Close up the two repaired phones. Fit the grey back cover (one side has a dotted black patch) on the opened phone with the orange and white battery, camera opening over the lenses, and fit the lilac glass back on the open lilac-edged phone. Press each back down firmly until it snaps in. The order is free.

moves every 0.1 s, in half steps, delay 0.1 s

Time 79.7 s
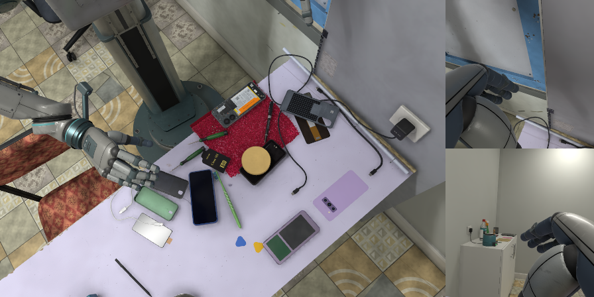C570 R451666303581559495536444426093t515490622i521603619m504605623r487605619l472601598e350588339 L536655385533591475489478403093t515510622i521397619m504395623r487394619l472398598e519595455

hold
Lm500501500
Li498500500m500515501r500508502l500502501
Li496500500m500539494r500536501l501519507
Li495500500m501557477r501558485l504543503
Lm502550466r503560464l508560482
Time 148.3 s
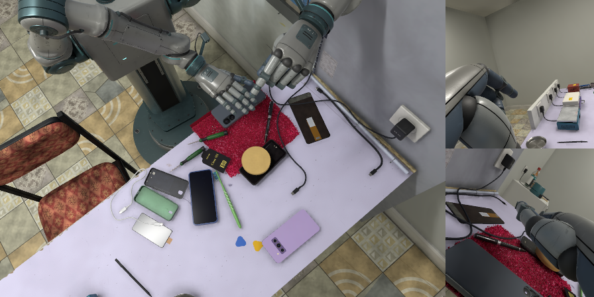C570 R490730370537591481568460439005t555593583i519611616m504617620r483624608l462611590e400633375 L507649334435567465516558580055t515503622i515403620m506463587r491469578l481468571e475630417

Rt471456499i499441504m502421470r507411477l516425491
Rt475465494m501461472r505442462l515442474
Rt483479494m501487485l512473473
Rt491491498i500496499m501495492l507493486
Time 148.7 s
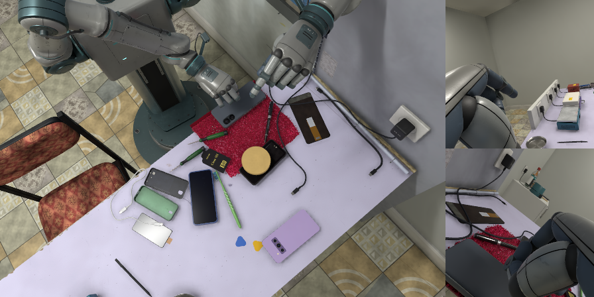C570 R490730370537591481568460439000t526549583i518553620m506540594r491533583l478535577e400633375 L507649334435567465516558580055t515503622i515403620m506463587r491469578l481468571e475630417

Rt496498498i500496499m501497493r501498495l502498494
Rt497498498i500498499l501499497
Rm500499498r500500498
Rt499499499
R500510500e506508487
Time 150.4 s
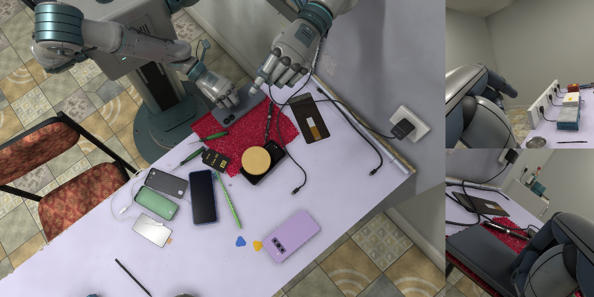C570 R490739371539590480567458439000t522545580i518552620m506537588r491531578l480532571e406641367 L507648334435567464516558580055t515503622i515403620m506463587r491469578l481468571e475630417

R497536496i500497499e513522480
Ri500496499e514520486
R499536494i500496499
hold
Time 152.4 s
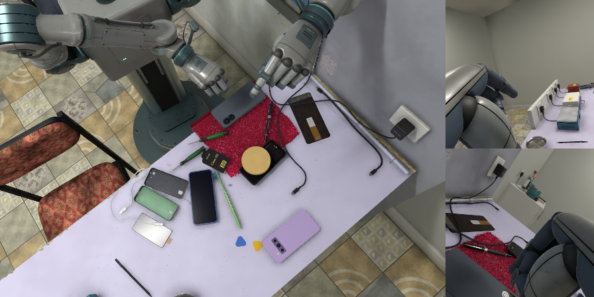C570 R482715372537591481568459439000t521545580i518549619m506537588r491531578l480532571e382631363 L507648334435567465516558580055t515503622i515403620m506463587r491469578l481468571e475630417

R488488502
hold
hold
hold
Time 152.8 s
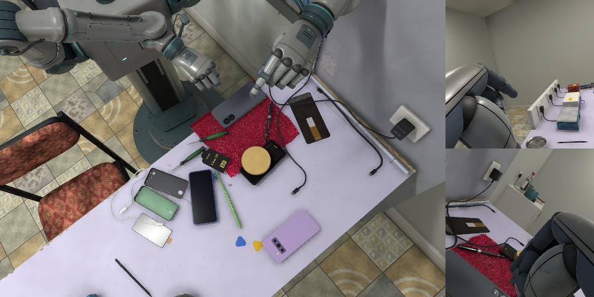C570 R479712372537591481568460439000t522545580i518550619m506537588r491531578l480532571e380630363 L508649334435567465516558580055t515503622i515403620m506463587r491469578l481468571e475630417

hold
Ri500501500
Rt499499508i499510502m500502503r500500502
Rt497488528i499528504m499515520r499505517l499502507
Rt495464540i501543501m498535533r497526537l496515525
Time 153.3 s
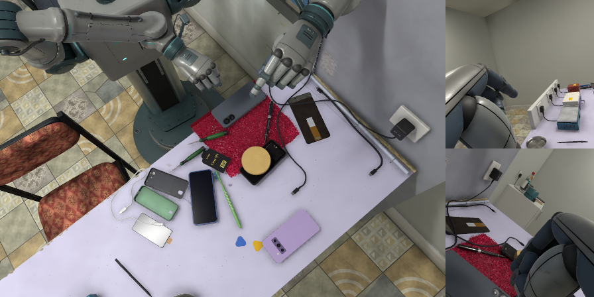C570 R479712372537591481568460439001t520540599i516568623m505545601r491534589l480533575e380630363 L507648334435567465516558580055t515503622i515403620m506463587r491469578l481468571e475630417

Rt495453532i503540497m498553529r496552540l491542533
Rt497460515i503527496m499546516r497563524l493557522
Rt498475502i503513497m500530503r500545506l497548505
Rm500518500r500526497l499530494
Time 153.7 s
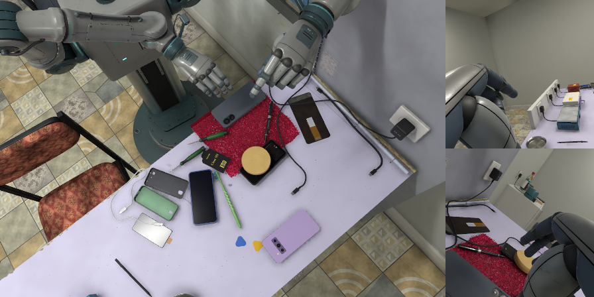C570 R479713372537591481568460439088t516495622i520602619m504595624r487595622l472586605e380630363 L507648334435567465516558580055t515503622i515403620m506463587r491469578l481468571e475630417

Rm500510499r500511497l500515494
Rt500498500
hold
hold
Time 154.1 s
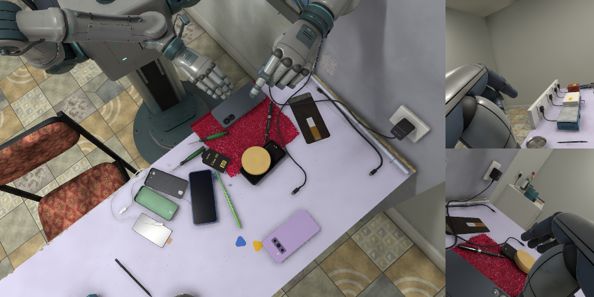C570 R479713372537591481568460439093t515490622i521604619m504605623r487605619l472601599e380630363 L507649334435567465516558580055t515503622i515403620m506463587r491469578l481468571e475630417

hold
hold
hold
hold
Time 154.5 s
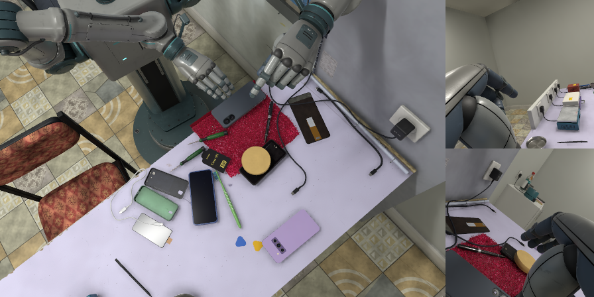C570 R479713372537591481568460439093t515490622i521604619m504605623r487605619l472601599e380630363 L507649334435567465516558580055t515503622i515403620m506463587r491469578l481468571e475630417

hold
hold
hold
hold
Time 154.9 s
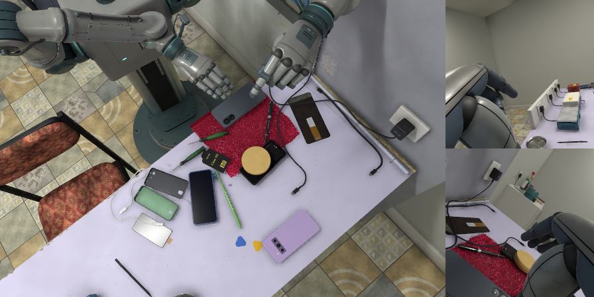C570 R479713372537591481568460439093t515490622i521604619m504605623r487605619l472601599e380630363 L507649334435567465516558580055t515503622i515403620m506463587r491469578l481468571e475630417

done
